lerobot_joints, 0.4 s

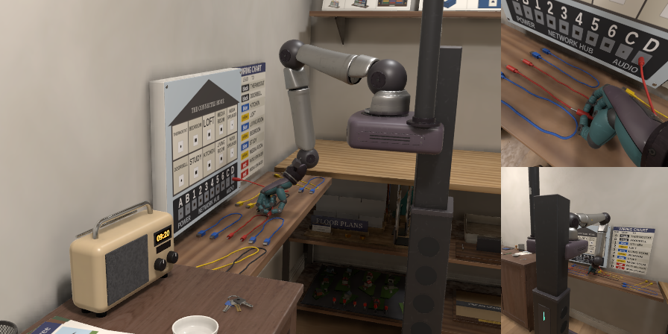R joints 22 81 -3 109 -53 -50 26, 419 -9 8, -6 39 -92, 99 16 0, 0, tips 18 37 106, 18 57 108, 7 45 64, -10 42 57, -22 41 51. Torso joints 865. Base. Camera -117 1757 624, 32 -92 -24, -94 -33 1
{"j1.pos": 21.8, "j2.pos": 80.5, "j3.pos": -2.7, "j4.pos": 109.2, "j5.pos": -52.8, "j6.pos": -50.5, "j7.pos": 26.4, "grip.pos": 0, "thumb_x.pos": 18.2, "thumb_y.pos": 36.5, "thumb_z.pos": 106.0, "index_x.pos": 18.4, "index_y.pos": 57.4, "index_z.pos": 108.1, "middle_x.pos": 6.6, "middle_y.pos": 44.6, "middle_z.pos": 63.6, "ring_x.pos": -10.3, "ring_y.pos": 42.2, "ring_z.pos": 56.6, "little_x.pos": -21.8, "little_y.pos": 41.5, "little_z.pos": 51.3, "t1.pos": 865.4, "forward.pos": 0.0, "left.pos": 0.0, "turn_left.pos": 0.0}

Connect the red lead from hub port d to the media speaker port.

{"j1.pos": 21.9, "j2.pos": 72.9, "j3.pos": -1.1, "j4.pos": 117.7, "j5.pos": -41.3, "j6.pos": -51.0, "j7.pos": 26.2, "grip.pos": 0, "thumb_x.pos": 19.1, "thumb_y.pos": 45.5, "thumb_z.pos": 100.9, "index_x.pos": 20.4, "index_y.pos": 48.4, "index_z.pos": 103.1, "middle_x.pos": 6.6, "middle_y.pos": 45.3, "middle_z.pos": 61.8, "ring_x.pos": -10.3, "ring_y.pos": 43.2, "ring_z.pos": 55.6, "little_x.pos": -21.6, "little_y.pos": 42.2, "little_z.pos": 50.5, "t1.pos": 865.4, "forward.pos": 0.0, "left.pos": 0.0, "turn_left.pos": 0.0}
